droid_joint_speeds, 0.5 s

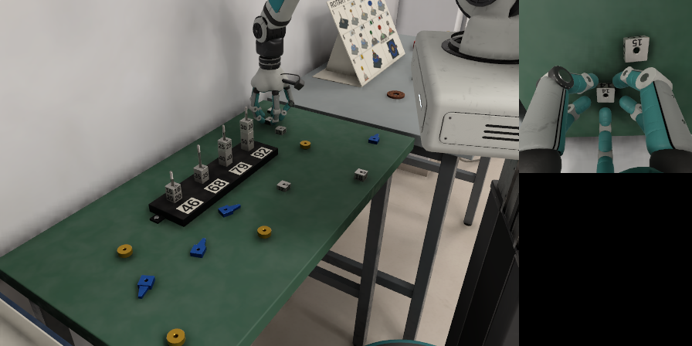R joints 45 68 74 -1 38 -55, 496 -450 23, 0 0 -100, 98 21 0, 41, tips 0 -28 146, 27 -9 146, 16 23 147, -17 23 146, -28 -9 146. Torso joints 870. Base. Camera 240 763 599, 20 -83 -53, -97 -22 -2

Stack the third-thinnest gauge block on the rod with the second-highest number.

[0.00, 0.03, -0.02, 0.00, -0.01, 0.00, 0.77, 0.000, 0.008, 0.001, -0.008, 0.002, 0.000, -0.004, -0.008, 0.000, 0.006, -0.007, -0.001, 0.009, 0.002, 0.000, 0.000, 0.000, 0.000, 0.000]
